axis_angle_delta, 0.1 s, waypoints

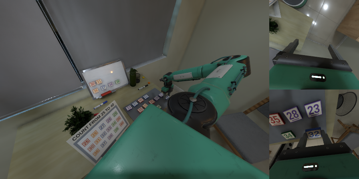R 226 -692 821, -21 5 -98, -25 -97 0, 51. L 503 496 1305, 0 0 -100, 0 100 0, 110. Base. Head -50 45. Camera 104 -63 1483, 45 -54 -71, -77 -64 0

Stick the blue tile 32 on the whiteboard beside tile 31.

right position: 2.4 1.3 1.7; rotation: 0.27 0.93 -0.27 1.8; gripper: 4.2
left position: 0.1 0.1 -0.1; rotation: -0.88 -0.48 0.01 0.1
base: 0.0 0.0 0.0
head: 0.6 -0.1
